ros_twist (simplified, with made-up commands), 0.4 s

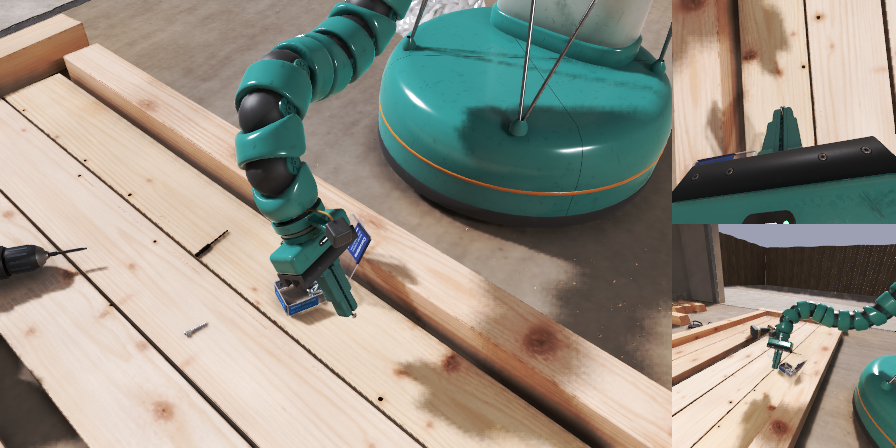R 614 99 118, -6 50 -86, 99 13 1, 2. Camera 974 429 749, -52 -49 -70, -69 73 -1

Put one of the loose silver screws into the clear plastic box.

twist: {linear: {x: -0.015, y: -0.212, z: -0.055}, angular: {x: -0.03, y: -0.02, z: -0.01}}
gripper: {position: 0.000}
